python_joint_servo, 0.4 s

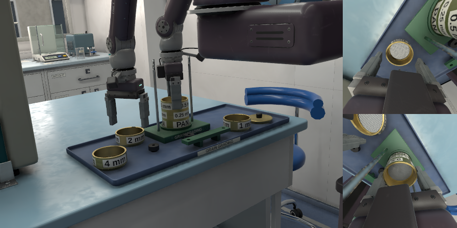R joints -24 55 26 70 0 29 -36, 477 -8 103, -1 0 -100, 86 -50 0, 83. L joints -6 58 27 71 0 23 -55, 500 144 71, 1 0 -100, -87 -49 -1, 94. Torso joints 861. Base. Camera -346 617 351, 77 -57 -27, -61 -79 -6
right.servo_j([-0.411, 0.954, 0.456, 1.224, -0.002, 0.512, -0.629])
right.gripper.move(0.083)
left.servo_j([-0.101, 1.010, 0.467, 1.245, 0.008, 0.404, -0.963])
left.gripper.move(0.094)
torso.move(0.861)
base.move(0.000, 0.000, 0.000)

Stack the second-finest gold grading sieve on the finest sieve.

right.servo_j([-0.411, 0.954, 0.457, 1.225, -0.002, 0.510, -0.630])
right.gripper.move(0.094)
